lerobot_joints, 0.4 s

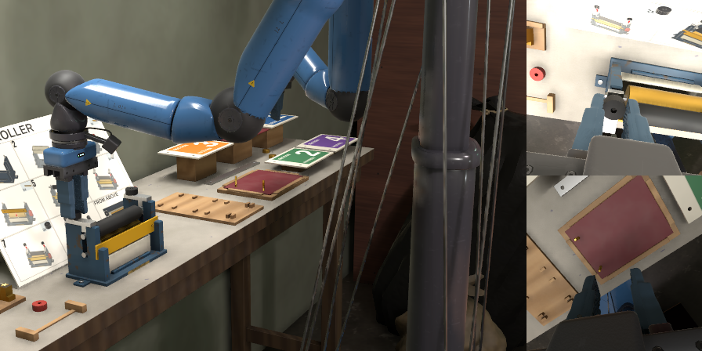R joints 51 -8 128 1 -112 -5, 277 -455 195, 9 -10 -99, -71 -70 0, 36. L joints -6 23 79 0 -102 -15, 572 160 139, 0 0 -100, -37 -93 0, 24. Torso joints 828. Camera 38 1598 624, 12 -96 -27, -99 -12 0
{"right_j1.pos": 51.0, "right_j2.pos": -7.9, "right_j3.pos": 128.2, "right_j4.pos": 0.5, "right_j5.pos": -112.4, "right_j6.pos": -5.2, "right_grip.pos": 38, "left_j1.pos": -6.4, "left_j2.pos": 23.0, "left_j3.pos": 79.0, "left_j4.pos": 0.0, "left_j5.pos": -101.8, "left_j6.pos": -15.1, "left_grip.pos": 26, "t1.pos": 828.4}

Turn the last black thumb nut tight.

{"right_j1.pos": 51.0, "right_j2.pos": -7.9, "right_j3.pos": 128.2, "right_j4.pos": 0.5, "right_j5.pos": -112.4, "right_j6.pos": -5.2, "right_grip.pos": 38, "left_j1.pos": -6.3, "left_j2.pos": 23.1, "left_j3.pos": 78.8, "left_j4.pos": 0.1, "left_j5.pos": -101.8, "left_j6.pos": -69.6, "left_grip.pos": 17, "t1.pos": 828.3}
